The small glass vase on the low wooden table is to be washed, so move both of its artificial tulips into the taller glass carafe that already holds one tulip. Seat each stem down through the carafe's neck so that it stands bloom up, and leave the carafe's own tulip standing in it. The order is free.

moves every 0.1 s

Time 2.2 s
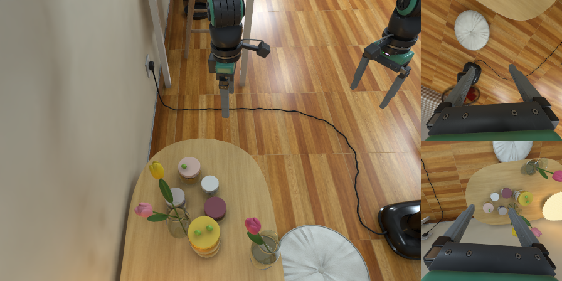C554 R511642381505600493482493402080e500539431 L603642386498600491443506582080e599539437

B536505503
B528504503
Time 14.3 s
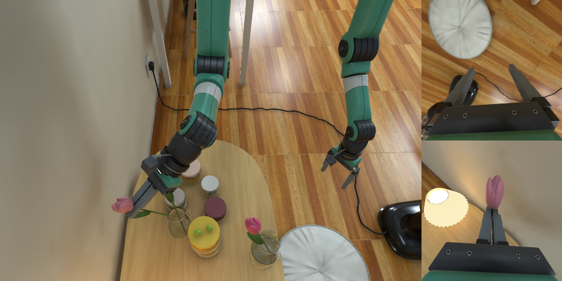C554 R452656314436561453435490576003e500627401 L606733375498600491442506581080e602630424

R526456482497476504500
R537464486497476504509
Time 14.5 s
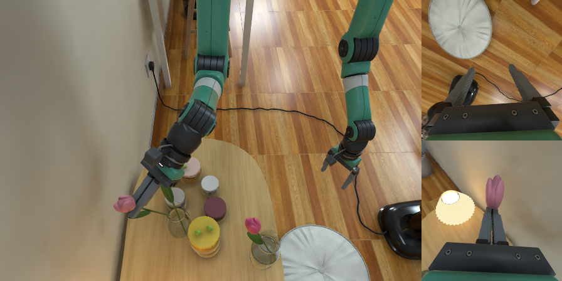C554 R456648311442559444426490566003e500627402 L606733375498600491442506581080e602630424

R550473486497476503500
R559478485497477503490
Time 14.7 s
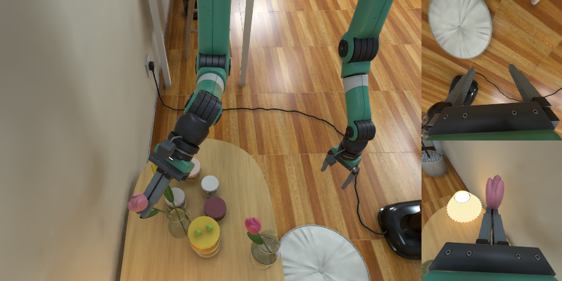C554 R464644309449557436418490556003e501628404 L606733375498600491442506581080e602630424

R565483482498478503509
R568486479498479502500
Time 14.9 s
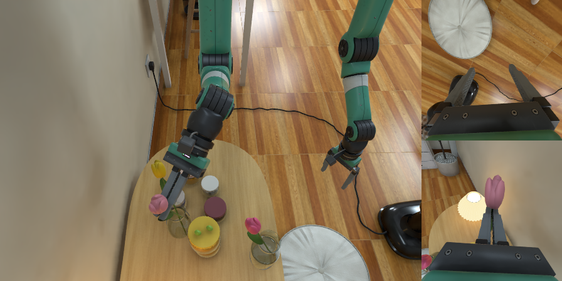C554 R475641306456555429412488546003e502628405 L606733375499600491442506581080e602630424

R569490476498481502500
R569492474498483501500
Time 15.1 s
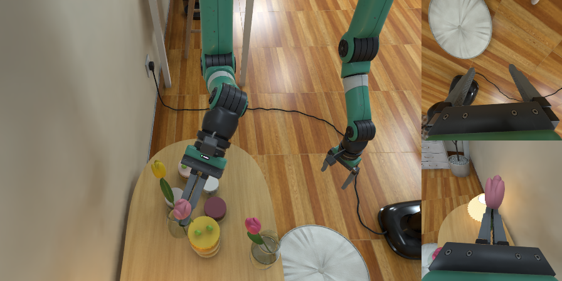C554 R486639302463554424408488536004e504628405 L606733375499600491442506581080e602630424

R569494473498485502500
R568495473498486501500
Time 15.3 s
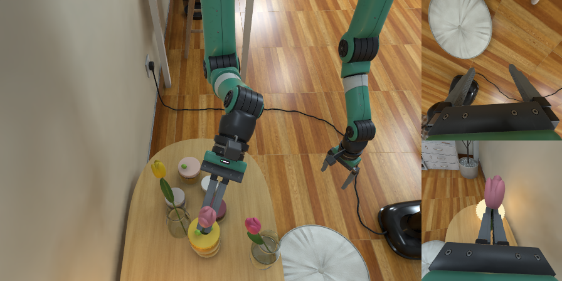C554 R497638297469553421405487529004e506627402 L606733375499600491442506581080e602630424

R569497474498486501500
R568498475499487501500
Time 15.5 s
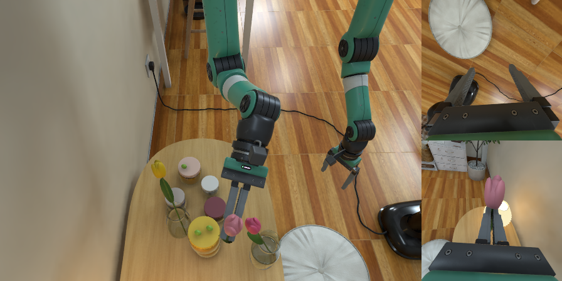C554 R508638293475552418403487521004e509626399 L606733375499600491442506581080e602630424

R569500479499489501500
R570501484499490501500
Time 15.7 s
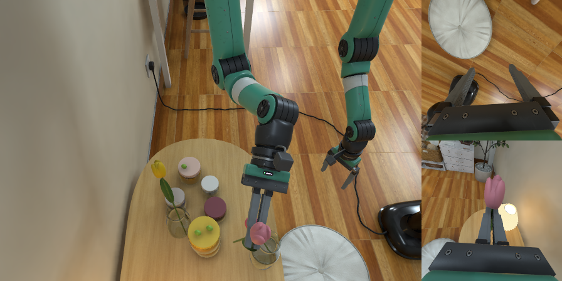C554 R520638289479551417402486516004e512624395 L606733375499600491442506581080e602630424

R570503494499491501500
R568504504499493500500
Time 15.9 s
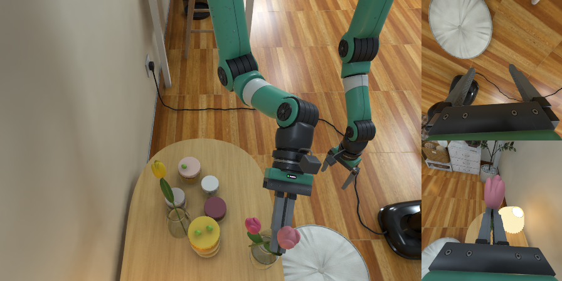C554 R528638288482551416402485512004e516623393 L606733375499600491442506581080e602630424

R557505515500495500500
R544505520
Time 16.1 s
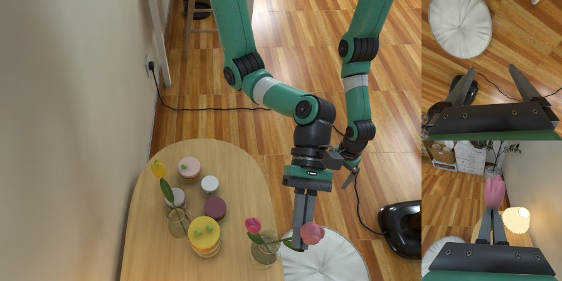C554 R539639290485550415402485509004e520622393 L606733375499600491442506581080e602630424

R526504517
R512503509500499500500
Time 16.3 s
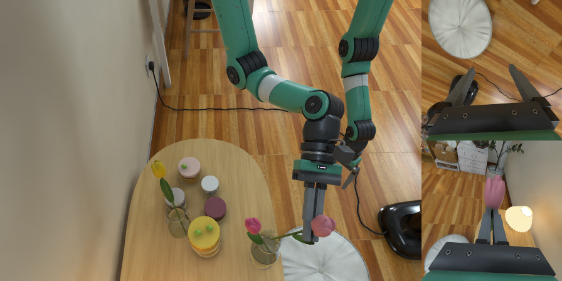C554 R545640294486550415401485508004e521622395 L606733375499600491442506581080e602630424

R504501503
hold
hold
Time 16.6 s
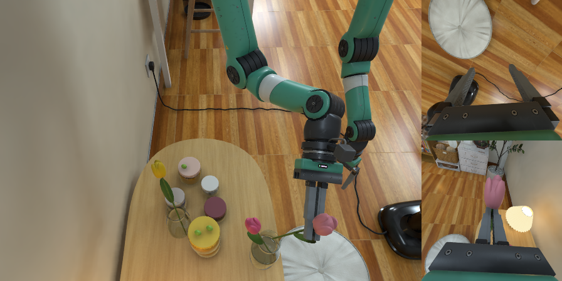C554 R546640294486550415401485507004e521622395 L606733375498600491442506581080e602630424

hold
R500511502
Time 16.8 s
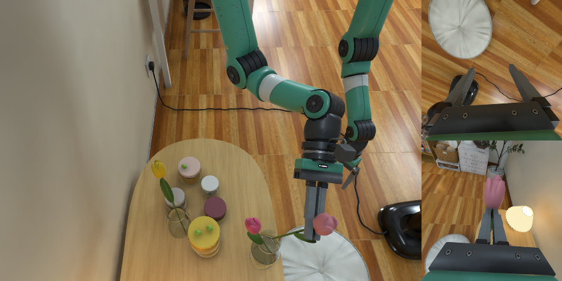C554 R546640294486550415401485507004e521622395 L606733375498600491442506581080e602630424

R499522504500499500500
R499534507
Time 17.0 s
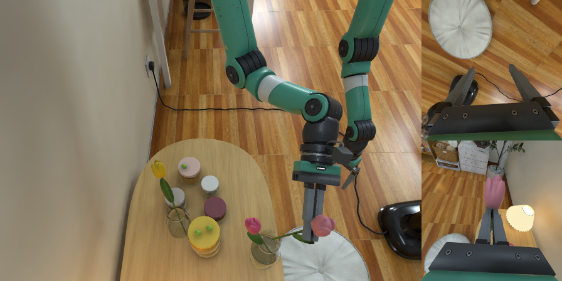C554 R545644294486550415401485507004e521623396 L606733375498600491442506581080e602630424

R498541508
R497547508
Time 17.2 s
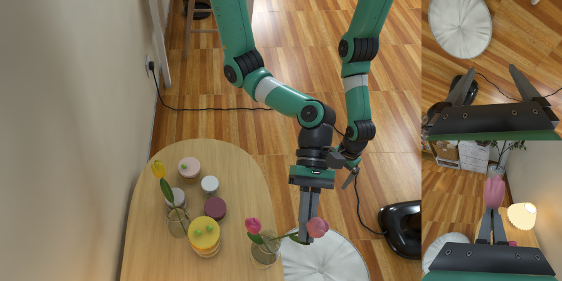C554 R545651296487550415401485507004e520624398 L606733375498600491442506581080e602630424

R497550508
R497552509
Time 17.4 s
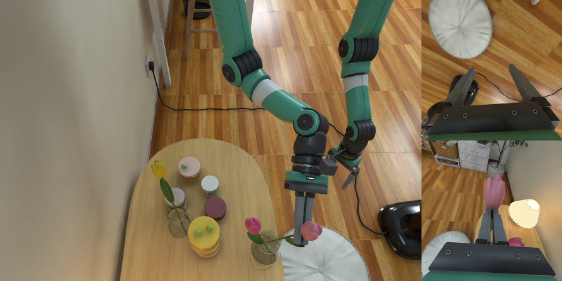C554 R545657297486550414401485507004e519624399 L606733375498600491442506581080e602630424

R497552509501500499500
R497552509
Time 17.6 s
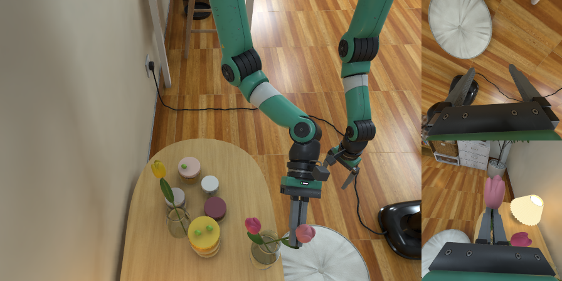C554 R544668298486550415401485507004e518625400 L606733375498600491442506581080e602630424

R497550509
R497546508
